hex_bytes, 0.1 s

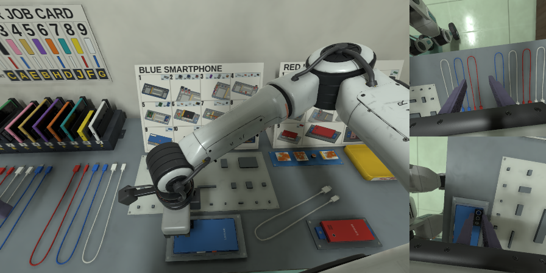R -53 498 163, 1 100 0, -4 0 100, 21. L -437 365 141, 0 100 0, -100 0 -6, 60. Base. Camera 530, 0 73 69, 100 0 0

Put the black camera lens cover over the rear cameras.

8017F980D800800800DAD80080080080080080088F800800800
